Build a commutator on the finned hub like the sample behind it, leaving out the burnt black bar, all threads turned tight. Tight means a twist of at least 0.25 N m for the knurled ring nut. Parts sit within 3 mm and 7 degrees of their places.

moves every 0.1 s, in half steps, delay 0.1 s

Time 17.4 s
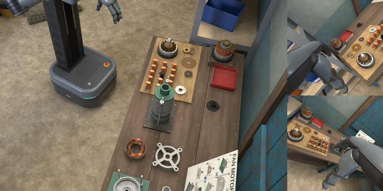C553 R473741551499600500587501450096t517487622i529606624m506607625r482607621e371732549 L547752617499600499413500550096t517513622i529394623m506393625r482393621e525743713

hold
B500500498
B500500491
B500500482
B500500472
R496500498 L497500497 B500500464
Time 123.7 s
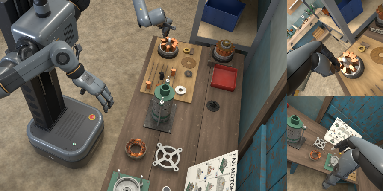C553 R471741428499600500592501460096t517487622i529606623m506607625r482607621e369732415 L547792575502600501459501409000t516461624i524451624m506456572r487459564e485718624

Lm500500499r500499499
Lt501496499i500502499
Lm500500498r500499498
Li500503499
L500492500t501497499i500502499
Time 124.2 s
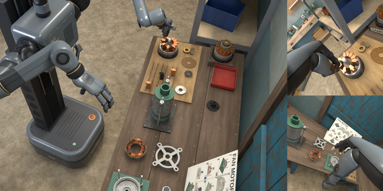C553 R471741428499600500592501460096t517487622i529606624m506607625r482607621e369732415 L547792575502600501459501409000t516460623i524449625m506456571r487459563e485718624

L500474500t500505500i500495501m500500501r500501501
L497456497500504500500t500514500i501485501m500500503r500501503
L494446489500510500500t500518500i501482500m500500504r500501504
L488450482500522500500i501484500
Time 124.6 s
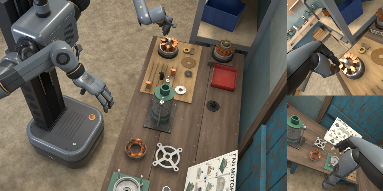C553 R471741428499600500592501460096t517487622i529606624m506607625r482607621e369732415 L547788575502600501458501409000t516461623i524447625m506456571r487459563e484717624

L486464476500546500500i501491499m500500502
L484480474498564501500i500497500
L482490471498572501500t501501500
L479494468501574502500t501500500i500501500
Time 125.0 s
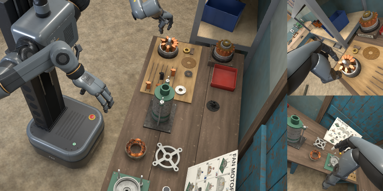C553 R471741427499600500592501460096t517487622i529606623m506607625r482607621e369732415 L544778570502600500432501427018t516478623i526429625m506456575r487460567e479718630

L478498463501574502500
L477500462498572501500
L477500462498572501500
L477500462498574501500
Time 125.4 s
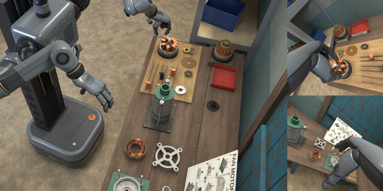C553 R471741428499600500592501460096t517487622i529606623m506607625r482607621e369732415 L539778563501600500404501473018t517478623i526430625m506456575r487460567e472722638

L478500463498574501500
L478500463500566500500
L481500467500550500500
L484500474498532501500
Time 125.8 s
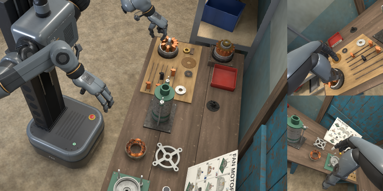C553 R471741428499600500592501460096t517487622i529606624m506607625r482607621e369732415 L535778556500600500402500521018t517478623i526430625m506456575r487460567e467725642

L492500486
hold
L500502500500500500500
hold
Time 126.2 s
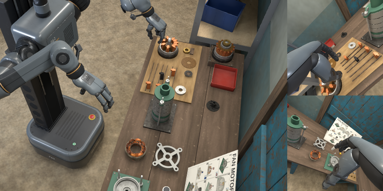C553 R471741428499600500592501460096t517487622i529606624m506607625r482607621e369732415 L532778551500600500408500540018t517478623i526430625m506456575r487460567e466725642

L500500500
B498500500
B490500500
B477500500
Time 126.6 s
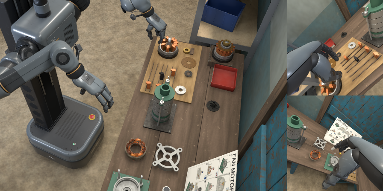C553 R471741428499600500592501460096t517487622i529606623m506607625r482607621e369732415 L532778551500600500408500540018t517478623i526430625m506456575r487460567e466725642

B463500500
B451500500
B444500499
B440500499
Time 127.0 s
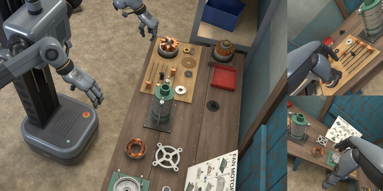C553 R458741433499600500592501460096t517487622i529606623m506607625r482607621e356732421 L519778557500600500408500540018t517478623i526430625m506456575r487460567e453725648

B439500499
B442500500
B448500500
B457500500
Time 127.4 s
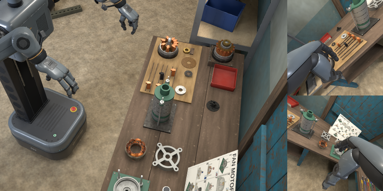C553 R433741444499600500591500460096t517487622i529606623m506607625r482607621e332732432 L495778567500600500408500540018t517478623i526430625m506456575r487460567e429725659

B469500500
B483500500
hold
hold
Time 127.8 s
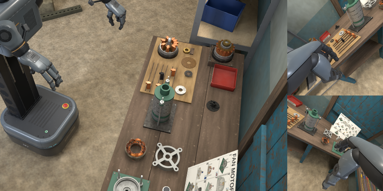C553 R419740450500600500591500460096t517487622i529606623m506607625r482607621e318732437 L481777573501600500408501540018t517478623i526430625m506456575r487460567e416725664

hold
hold
hold
hold
